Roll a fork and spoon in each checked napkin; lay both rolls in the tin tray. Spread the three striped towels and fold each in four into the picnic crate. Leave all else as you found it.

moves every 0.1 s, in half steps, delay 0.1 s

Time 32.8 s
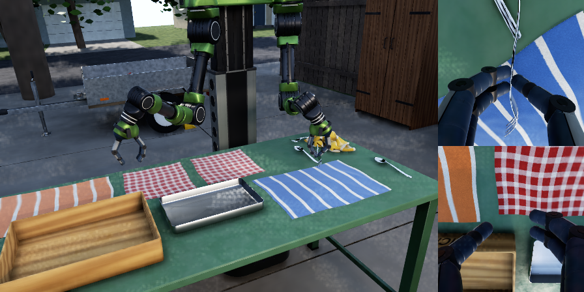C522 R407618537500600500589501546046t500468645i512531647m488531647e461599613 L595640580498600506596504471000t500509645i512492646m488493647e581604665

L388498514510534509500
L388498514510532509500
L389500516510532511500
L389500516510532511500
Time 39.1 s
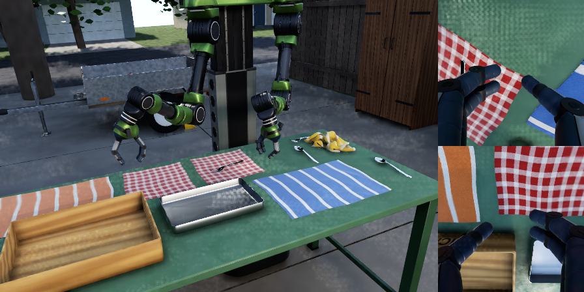C522 R407618537500600500589500546046t500468645i512531647m488531647e461599613 L544638582488595527568528432026t500522646i512479647m488479647e569600658

L629498493493468487500
L631498494493466487500
L631498494495466487500
L625500494496468489500
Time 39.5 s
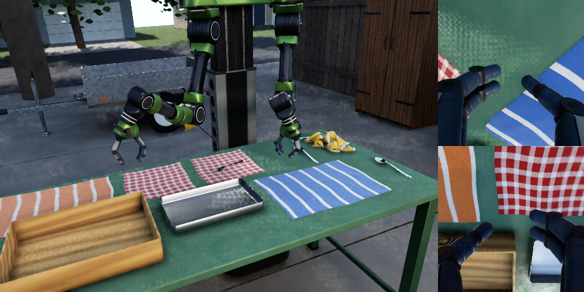C522 R407618537500600500589500546046t500468645i512531647m488531647e461599613 L565638581490597522581521445026t500522646i512479647m488479647e575602660

L590500496497476491500
hold
hold
L503498503
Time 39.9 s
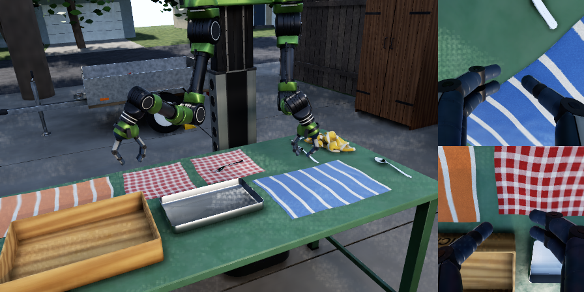C522 R407618537500600500589501546046t500468645i512531647m488531647e461599613 L582638579492598519589515458026t500522646i512479647m488479647e579602660

hold
hold
L542500500497490499500
L585500495496478495500
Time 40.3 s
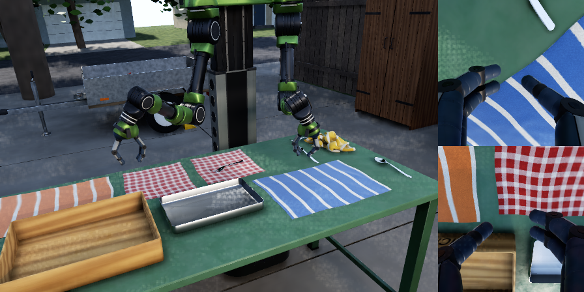C522 R407618537500600500589500546046t500468645i512531647m488531647e461599613 L582638579493598519590515458026t500522646i512479647m488479647e579602660

L619500494495468493500
L630498495495466491500
L630498495495466491500
L628498495495466491500
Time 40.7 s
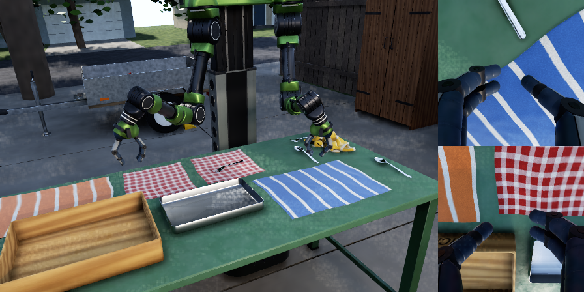C522 R407618537500600500589500546046t500468645i512531647m488531647e461599613 L598639578493599515595511471026t500522646i512479647m488479647e583602659

L623498495495466491500
L621500495495466491500
L619500496495468491500
L617500495495468493500
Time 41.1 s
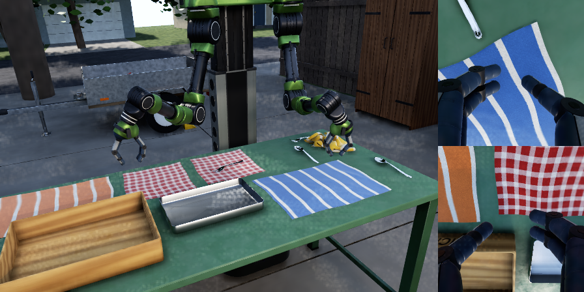C522 R407618537500600500589500546046t500468645i512531647m488531647e461599613 L618639577495599511599507490026t500522646i512479647m488479647e588600655

L611500497494470494500
L609500496494472494500
L602500496494474494500
L598500495496474495500
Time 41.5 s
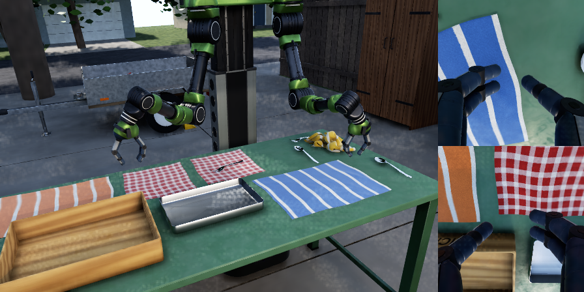C522 R407618537500600500589500546046t500468645i512531647m488531647e461599613 L637639575496600508600503508026t500522646i512479647m488479647e595597651

L592498495494476496500
L587500495494478496500
L581500495494480496500
L575502495494482496500
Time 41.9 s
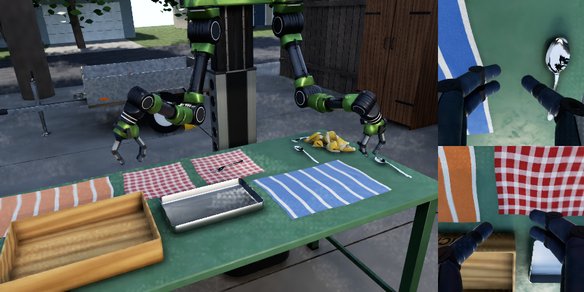C522 R407618537500600500589500546046t500468645i512531647m488531647e461599613 L653639574497600505598501522026t500522646i512479647m488479647e602594646

L566508496495482498500
L562514495495484498500
L554518496497486497500
L545520497497490497500
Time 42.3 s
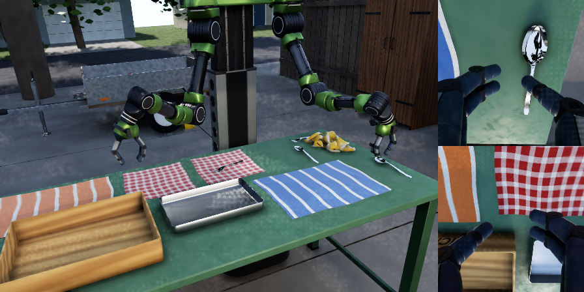C522 R407618537500600500589501546046t500468645i512531647m488531647e461599614 L665640573499600502595501532026t500522646i512479647m488479647e608590642

L537518497497492499500
L529516498497494499500
L519510500497496499500
L511506500
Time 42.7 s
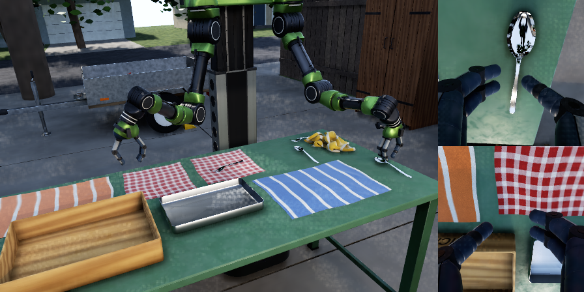C522 R407618537500600500589501546046t500468645i512531647m488531647e461599614 L671644572500600501593500537026t500522646i512479647m488479647e611587640

hold
L503500501
hold
hold
L501508502t500499500i500501500m500501500
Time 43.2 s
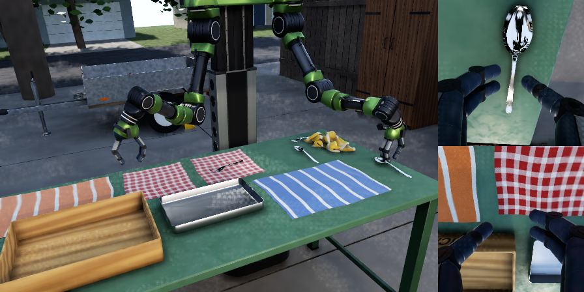C522 R407618537500600500589501546046t500468645i512531647m488531647e461599614 L673645571500600500593500538026t500522646i512479647m488479647e612586639

L501514504
L501522504t500496499i500503499m500504499
L501522504t500498500i500502500m500502500
L501524504t500497499i500502499m500503499
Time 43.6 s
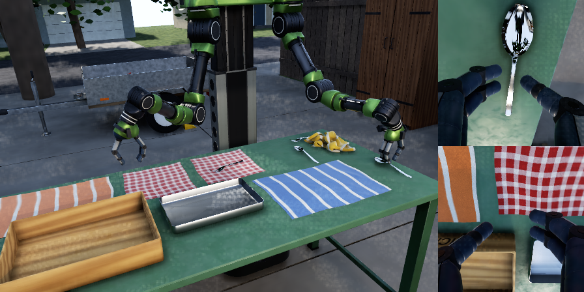C522 R407618537500600500589501546046t500468645i512531647m488531647e461599614 L673647571500600500593500538022t500520645i512481646m488481646e612586639

L503522501t500499500i500502500m500501500
L501522502t500498500m500502500
L501520502t500495498i500503499m500504499
L501514504t500499500i500500501m500501500
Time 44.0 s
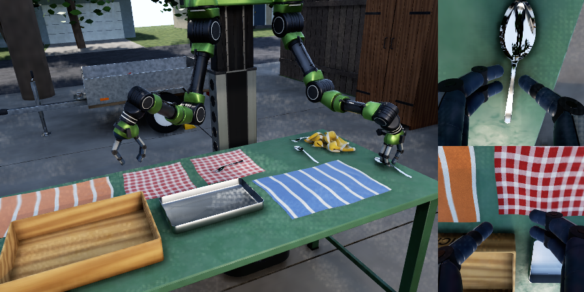C522 R407618537500600500589501546046t500468645i512531647m488531647e461599614 L673651571500600500593500538018t500518645i512483646m488483646e613586639

Lt500501501i500500501
Lm500498501
L501500502
hold
hold
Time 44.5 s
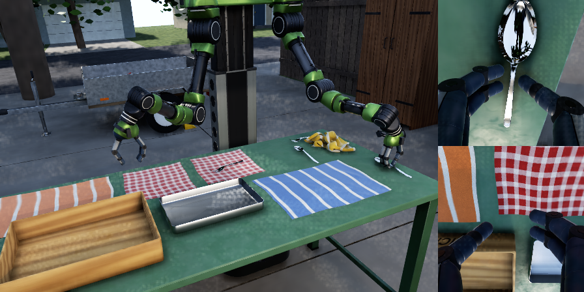C522 R407618537500600500589501546046t500468645i512531647m488531647e461599614 L673653572500600500593500538018t500518646i512483647m488483647e613586639

Lt500495500i500506500m500505500
hold
Lt500494500i500506500m500506500
Lt500494500i500506500m500506500
Lt500495500i500506500m500506500
